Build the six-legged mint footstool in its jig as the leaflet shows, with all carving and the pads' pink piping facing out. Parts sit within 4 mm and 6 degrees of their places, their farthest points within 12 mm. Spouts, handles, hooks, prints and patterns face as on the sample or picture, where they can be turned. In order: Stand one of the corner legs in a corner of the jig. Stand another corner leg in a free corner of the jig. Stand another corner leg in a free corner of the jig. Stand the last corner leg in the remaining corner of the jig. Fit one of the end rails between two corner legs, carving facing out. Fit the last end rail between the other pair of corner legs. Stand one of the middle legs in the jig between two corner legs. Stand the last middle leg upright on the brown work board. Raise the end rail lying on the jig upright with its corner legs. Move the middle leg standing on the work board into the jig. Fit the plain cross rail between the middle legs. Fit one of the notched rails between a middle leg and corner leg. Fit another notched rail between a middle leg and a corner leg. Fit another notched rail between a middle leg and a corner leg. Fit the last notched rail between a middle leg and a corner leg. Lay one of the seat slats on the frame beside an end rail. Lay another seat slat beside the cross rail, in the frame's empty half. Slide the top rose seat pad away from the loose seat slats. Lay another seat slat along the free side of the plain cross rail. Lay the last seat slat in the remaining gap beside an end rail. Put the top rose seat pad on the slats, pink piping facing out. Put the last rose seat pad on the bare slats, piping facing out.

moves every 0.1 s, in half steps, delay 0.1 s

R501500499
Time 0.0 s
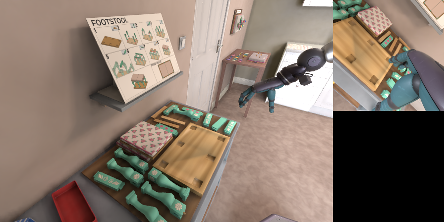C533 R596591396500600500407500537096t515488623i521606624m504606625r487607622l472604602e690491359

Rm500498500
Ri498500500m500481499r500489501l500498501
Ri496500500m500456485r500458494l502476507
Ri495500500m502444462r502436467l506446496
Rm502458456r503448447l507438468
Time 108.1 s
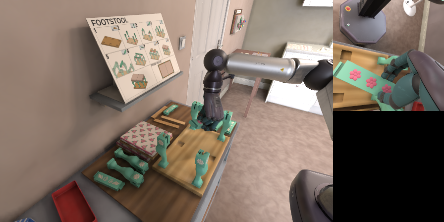C533 R537597377466590528539541418025t515519625i524558626m506559625r490543556l478542551e627547377

R462478465521540503500
R460484469527538503500
R461488472528536502500
R462492473531534501500
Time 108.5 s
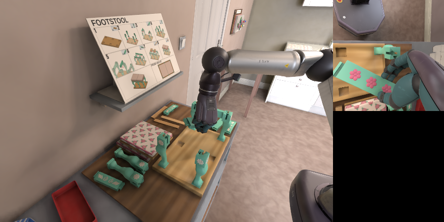C533 R531594372474584547519553417025t515519625i524558626m506559625r490543556l478542551e623539375

R464496478533532500500
R465500479535530497500
R465502482535530494500
R467506483535528494500
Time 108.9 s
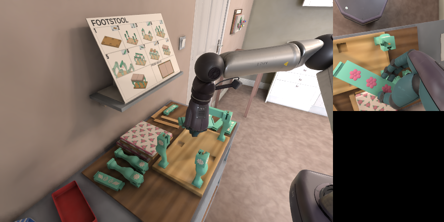C533 R525593369485573567505568427025t515519625i524558626m506559625r490543556l478542551e614528372

R468508484536528493500
R470508486536528493500e405466473
R471510487536528490500
R473512488536528490500
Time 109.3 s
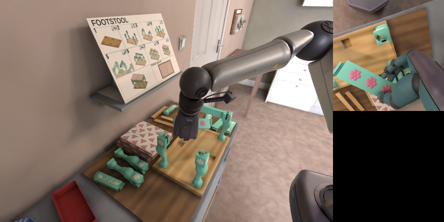C533 R520594368499559580498580441025t515519625i524558626m506559625r490543556l478542551e600520367

R474514490535526489500
R476516491536526487500
R477518493535526486500
R477522493535528486500
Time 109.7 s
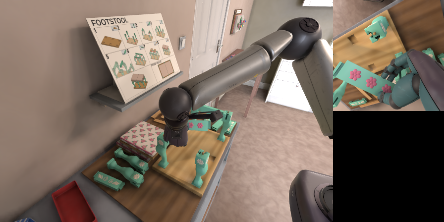C533 R516596367519538590495592462025t515519625i524558626m506559625r490543556l478542551e582518362

R478522494533528484500
R480526495535528483500
R481528497533528482500e401540463
R484532496532526483500e404536453
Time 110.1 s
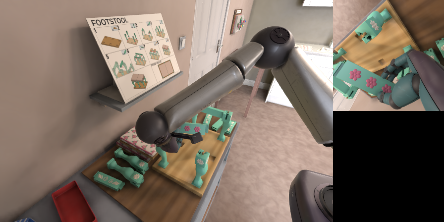C533 R512600366537517591500598482025t515519625i524558626m506559625r490543556l478542551e565523356

R487534499530526484500e411534449
R490534499528522487500e423530448
R494532500522520491500i498491497e436528455
R497522500e459518468
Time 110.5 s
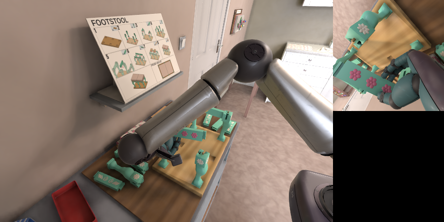C533 R510605365551498586507600499025t515519625i524558626m506559625r490543556l478542551e549528348

R500512500506506497500
hold
hold
hold
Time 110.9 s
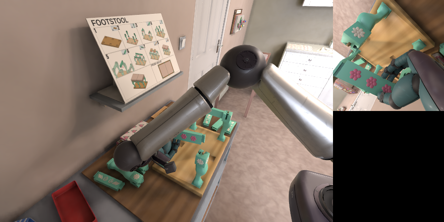C533 R510607365554493584509600502025t515519625i523558626m506559625r490543556l478542551e544531344

hold
hold
R503500503
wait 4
R501502499507506498500e484504485
R503508497513510495500e469508469
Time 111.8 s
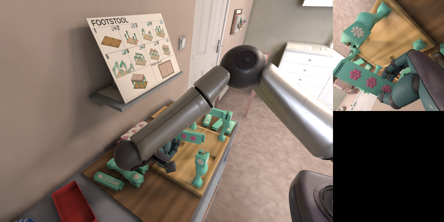C533 R510607366554493584509600502025t515519625i523558626m506559625r490543556l478542551e545531344

R500512494518512492500e457514455
R501514493521512492500e455518451
R501512493521514492500e457522450
R501510496520512493500e460522452
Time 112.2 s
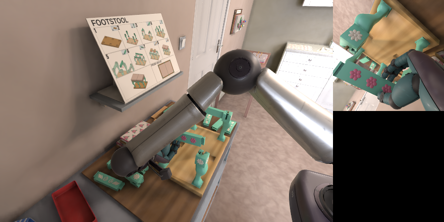C533 R510609365559484579513599511025t515519625i523558626m506559625r490543556l478542551e539532338

R503510497514510497500e470516462
R503510500e480508471
R503510500e486506479
R503508500500500500500e489504482
